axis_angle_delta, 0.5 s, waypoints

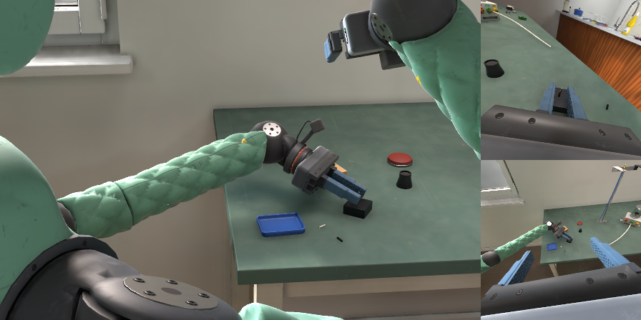R 658 -152 468, 71 51 -49, 64 -75 15, 110. L 999 16 39, 9 -94 -33, -100 -9 0, 22. Camera -284 -576 798, 74 50 -44, 56 -83 0

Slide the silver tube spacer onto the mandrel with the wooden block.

right position: 0.0 0.0 0.0; rotation: -0.66 -0.75 0.00 0.1
left position: -0.9 0.1 3.9; rotation: 0.60 -0.04 -0.80 13.4
